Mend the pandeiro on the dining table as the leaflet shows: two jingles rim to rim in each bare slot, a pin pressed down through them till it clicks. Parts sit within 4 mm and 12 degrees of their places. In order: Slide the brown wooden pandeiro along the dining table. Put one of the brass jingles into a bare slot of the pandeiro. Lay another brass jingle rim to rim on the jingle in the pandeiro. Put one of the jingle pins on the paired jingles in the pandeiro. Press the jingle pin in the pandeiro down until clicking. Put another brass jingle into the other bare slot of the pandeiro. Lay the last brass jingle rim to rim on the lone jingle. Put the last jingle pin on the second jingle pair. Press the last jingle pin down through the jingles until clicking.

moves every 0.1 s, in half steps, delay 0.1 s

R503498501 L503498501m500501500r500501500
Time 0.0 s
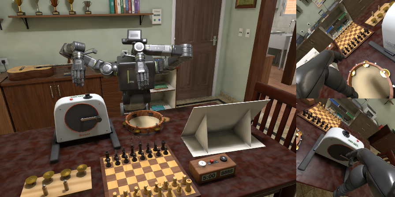C523 R399598554500600500514500401096t515488623i521606624m504606625r487607622l472604602e350565641 L487602546500600500486500599096t515512623i521394624m504394625r487393622l472396602e562562582

R503486501 L501502502500504500500t500494501i500506501m500506500r500506500l500504502
R503466501 L497506503500510500500t500489501i500511501m500512500r500512500l500509504
R501448502 L494514505500522500500t500488501i500512501m500512500r500512500
R502438504 L489522505500532500500t500487500i500512500m500512500r500512500
R503436501 L485528507500538500500t500488500i500511500m500512500r500512500l501506503
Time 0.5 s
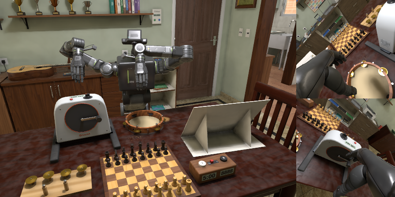C523 R398591554500600500514500401096t515488623i521606624m504606625r487607622l472604602e352562641 L486604546501600500497500600079t515500624i521407626m504406625r488406622l472404606e563563581

R503436501 L484530507498542501500t500488500i500511500m500512500r500512500l501510503
R503442501 L484532507499544503500t500488500i500511500m500512500r500512500l501512502
R503450501 L484532507501544502500t500494500i500502500m500501500r500505500l500509501
R503468501 L484532507500544500500t501483498i500508499m500503499r500504500l500507500e515534493
R501486502 L484532507500544500500t500499500i500503500m500503500l500503500e515532495
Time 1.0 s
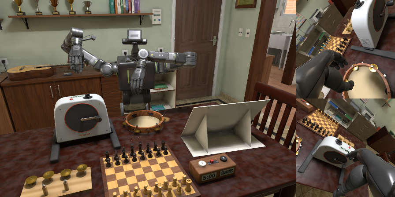C523 R399576554500600500514500401096t515488623i521606624m504606625r487607622l472604602e356555640 L481613547500600500535500594049t515484624i521420626m504420625r488421622l473417609e568573579

L484530507501544502500t500495499i500506499l500503500
L484530507501544502500t499506500i500499500
L484530507500542500500t500503500
L484532507498542501500
L484532507499544503500
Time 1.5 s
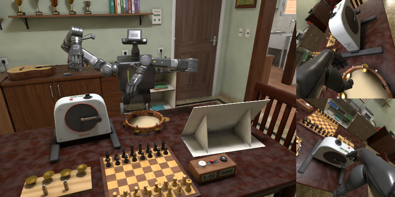C523 R399576554500600500514500401096t515488623i521606624m504606625r487607622l472604602e356555640 L476622549501600500569500572043t515482624i521424625m504424625r488423622l473421609e571582577

L484532507501544502500
L484530507500544500500
L484530507500544500500
L484530507500542500500e489530490
L484532507500542500500e484530489
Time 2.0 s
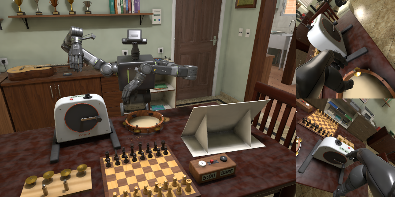C523 R399576554500600500514500401096t515488623i521606624m504606625r487607622l472604602e356555640 L471631551500600500594500535043t515482624i521424625m504424625r488423622l473421609e569594574

L485532507500544500500e482534488
L485528507498544501500e480534489
L485528507498544501500
L487526506500542500500
L490524507500538500500
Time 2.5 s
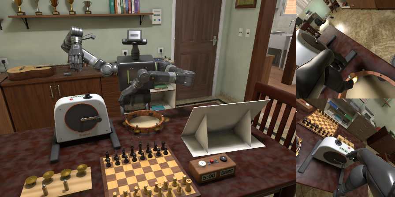C523 R399576554500600500514500401096t515488623i521606624m504606625r487607622l472604602e356555640 L466640552500600500600500496043t515482624i521424625m504424625r488423622l473421609e563603571

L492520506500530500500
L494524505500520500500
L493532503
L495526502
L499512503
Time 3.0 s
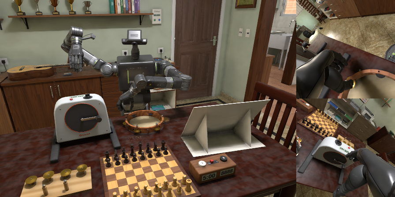C523 R399576554500600500514500401096t515488623i521606624m504606625r487607622l472604602e356555640 L464647553500600500598500481043t515482624i521424625m504424625r488423622l473421609e559609570

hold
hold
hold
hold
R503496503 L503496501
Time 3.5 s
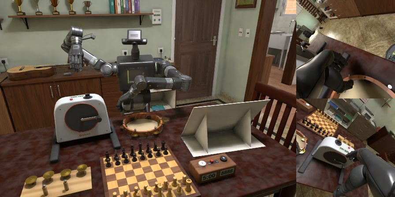C523 R399576554500600500514500401096t515488623i521606624m504606625r487607622l472604602e356555640 L464647553500600500598500481043t515482624i521424625m504424625r488423622l473421609e560609570

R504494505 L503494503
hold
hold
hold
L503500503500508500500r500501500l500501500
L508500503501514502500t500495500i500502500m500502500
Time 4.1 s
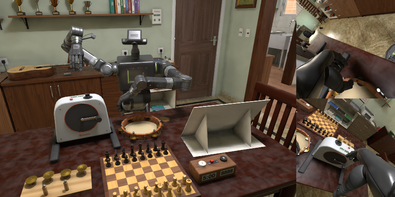C523 R399575554500600500514500401096t515488623i521606624m504606625r487607622l472604602e356555640 L464647553500600500598500481043t515482624i521424625m504424625r488423622l473421609e560609570

L511500504501518502500t500500501i500501500m500501500
L512500503498522501500t500497500i500502500m500501500e496500500
L511502504498524501500t500502500i500500501
L511502506500522500500
L511502506500522500500
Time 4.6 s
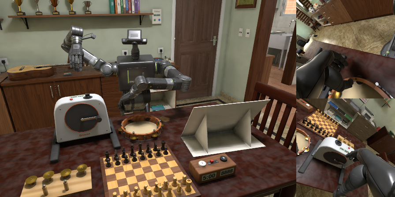C523 R399575554500600500514500401096t515488623i521606624m504606625r487607622l472604602e356554640 L466647553499600500593501464039t515480624i521425625m504425625r488424622l473422609e559610570

L512500503500522500500i500500499
L511500506500524500500
L511500506500524500500
L511502504499522498500
L512502503499522498500
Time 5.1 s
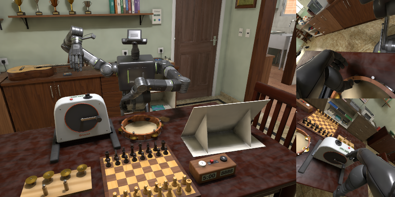C523 R399575554500600500514500401096t515488623i521606624m504606625r487607622l472604602e356554640 L469648554499600500584501445041t515481624i521425625m504425625r488424622l473422609e557612570

L511502506500522500500
L511500506500522500500
L511500504500522500500
L512500503500524500500
L513502505500522500500e489494496
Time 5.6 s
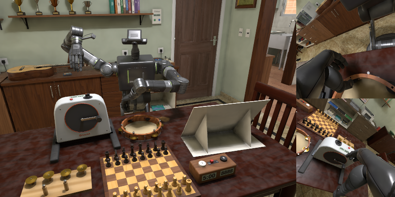C523 R399575554500600500514500401096t515488623i521606624m504606625r487607622l472604602e356554640 L472649555500600500571500430041t515482624i521425625m504425625r488424622l473422609e554613569

L511502506500522500500
L511502506500522500500
L511500504500522500500
L512500503500522500500
L513500505500524500500
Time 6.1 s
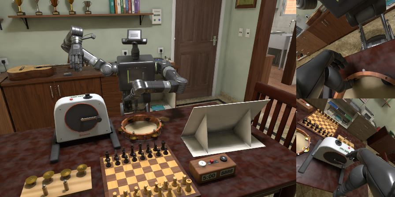C523 R399575554500600500514500401096t515488623i521606624m504606625r487607622l472604602e356554640 L475650556499600500555500416041t515482624i521425625m504425625r488424622l473422609e552613568

L511502506500522500500
L511502504500522500500
L511500504499518498500
L509500505499514498500
L503498503500508500500
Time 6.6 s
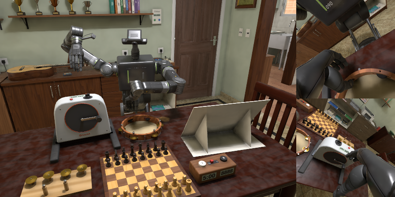C523 R399575554500600500514500401096t515488623i521606624m504606625r487607622l472604602e356554640 L477651556500600500537500407041t515482624i521425625m504425625r488424622l473422609e549613568

hold
L501498502
hold
L503502503t500498500i500502500m500503500r500503500l500502500
L502516504t500497500i500501500m500501500l500503500
L502532504498500501500t501488498i500505499m500503499r500506500l500506500
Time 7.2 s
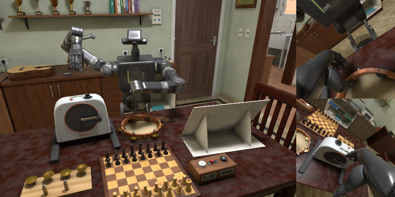C523 R399575554500600500514500401096t515488623i521606624m504606625r487607622l472604602e356554640 L478651557500600500534500406041t515481624i521425625m504426625r488425622l473423609e549613568

L502540504t500496500i500503500m500504500r500504500l500504500e503514501
L501540502t499498500i500503500r500503500l500503500
L501534502500498500500t499502501i500502501
L501528502t500494499i500502500
L503516501t501483496i500508499m500504499
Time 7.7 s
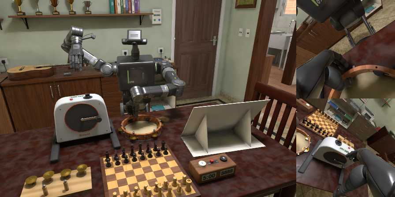C523 R399575554500600500514500401096t515488623i521606624m504606625r487607622l472604602e356555640 L477661557500600500534500406030t515475624i521430625m504431625r488430622l472428609e549617568

Lt500499500i500501500m500501500
Lt500507501m500499500
Lt499508502i500500501m500502501r500503500l500503500
Lt500504501i500504500m500504500r500505500l500505500
Lt500502501m500505500r500505500l500505500
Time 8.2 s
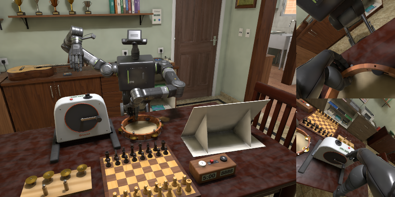C523 R399575554500600500514500401096t515488623i521606624m504606625r487607622l472604602e356555640 L478663557500600500535500406026t515474624i521432625m504432625r488431622l472429609e549619569

Lt500501500i500505500m500505500r500505500l500505500
Li500504500m500505500r500505500l500505500
Li500504500m500505500r500505500l500505500
Li500505500m500505500r500505500l500505500
Li500504500m500505500r500505500l500505500
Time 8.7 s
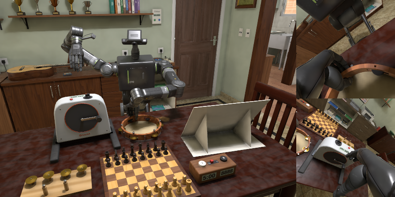C523 R399575554500600500514500401096t515488623i521606624m504606625r487607622l472604602e356555640 L478663557500600500535500406020t515475624i521440625m504440625r488439622l472437609e549619569

Li500505500m500501500r500505500l500506500
Lt500495499i500502499m500502499r500505500
Lt501484496i500507497m500504497
Lt503473491i499512494m500507496
Lt503470488i499515493m500508496
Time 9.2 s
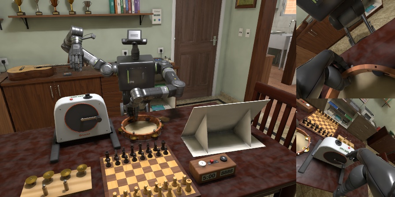C523 R399575554500600500514500401096t515488623i521606624m504606625r487607622l472604602e356555640 L478663557500600500535500406011t515470623i521444625m504444625r488446622l472445609e549619569

L501498502t503473488i499515493r501506497
Lt503472488i499517493m501510496l500503500
Li498518493m501511496
hold
Li500518492
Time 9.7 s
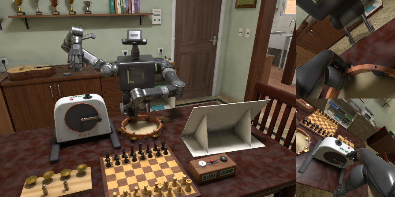C523 R399575554500600500514500401096t515488623i521606624m504606625r487607622l472604602e356555640 L478663557500600500534500406006t515467623i517445625m504445625r488447621l472447609e549619569

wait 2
Lt503471487r500504498
hold
L501500502500494500500
L498500501500488500500
L494500501498482501500
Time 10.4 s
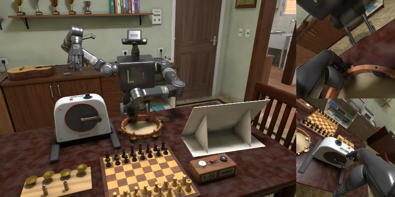C523 R399575554500600500514500401096t515488623i521606624m504606625r487607622l472604602e356555640 L477663557500600500537500407006t515467623i518446625m504446625r487448621l472448609e550619569

L491500500498478501500
R501498502 L491500500500476500500
L493500499500474500500
L495500498500472500500
L497500497500472500500
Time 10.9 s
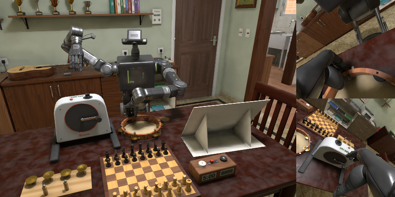C523 R399575554500600500514500401096t515488623i521606624m504606625r487607622l472604602e356555640 L475663556500600500556500417007t513468623i518447624m504445625r487445622l472448609e553620570

L496500495500474500500t505469487i501515493e515498504
L495500494500472500500i501514494l501502499
L497500493500472500500
L499500492500472500500t508468486i502513494l500501500
L500500491500472500500
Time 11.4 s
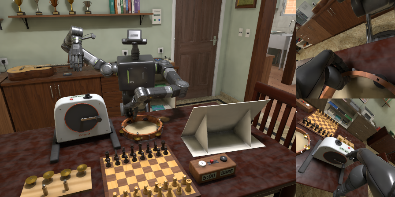C523 R399575554500600500514500401096t515488623i521606624m504606625r487607622l472604602e356555640 L473663555500600499572500431007t511469623i519449624m504445625r487444622l472447609e556620571

L502500490500472500500i501510495
L504500489500472500500
L503502488500472500500t509467486i499508497m501510495l499503499
L503500488502472499500
L505500487502470499500t510467486l499502499e518494505
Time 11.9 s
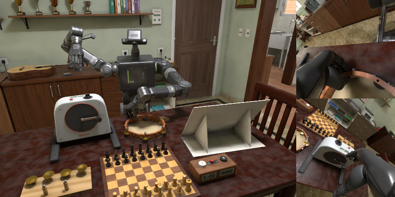C523 R399575554500600500514500401096t515488623i521606624m504606625r487607622l472604602e356555640 L473663552499600499586500449007t511469623i521450624m504445626r487443623l471447610e560620572

L508500488502470499500e520492506
L510502487500472500500
L510502487500472500500t511467485i499509495r502509496
L509500485500472500500
L511500484500472500500
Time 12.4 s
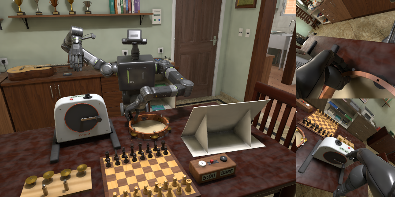C523 R399575554500600500514500401096t515488623i521606624m504606625r487607622l472604602e356555640 L474663548500600499595500470007t512469623i521449624m504445626r487443623l471447609e565619574

L513500485500472500500
L513500485500472500500
L515500485500472500500
L516500486500472500500
L518500486500472500500t511467485i500509496m500511494r501508496
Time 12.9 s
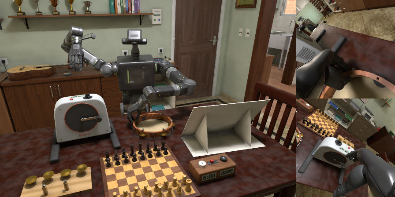C523 R399575554500600500514500401096t515488623i521606624m504606625r487607622l472604602e356555640 L477663544500600499600500493007t512469623i520449624m504445626r487444622l471447609e569619576

L518500486500472500500e518490507
L519500485501472502500e518488507
L521500484501472502500
L522500486500472500500
L524500485500472500500
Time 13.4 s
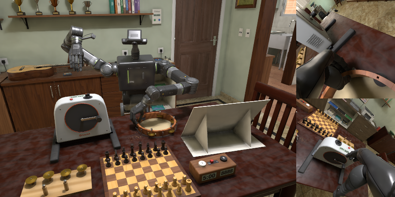C523 R399575554500600500514500401096t515488623i521606624m504606625r487607622l472604602e356555640 L482663540499600499599501516007t513469623i522449624m502445625r487444622l471448609e574617578

L524500485500472500500
L525500487500472500500t512467485r501507497l501501500
L527500486500472500500
L527500488500472500500
L529500487500472500500
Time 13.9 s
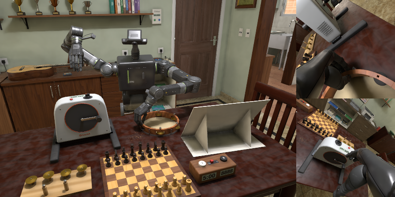C523 R399575554500600500514500401096t515488623i521606624m504606625r487607622l472604602e356555640 L488663536500600499592501539007t514468623i522448624m502445625r488444622l471449609e579616580

L530500489500474500500
L530500489500474500500
L531500491500472500500
L533500490500472500500
L534500492500474500500
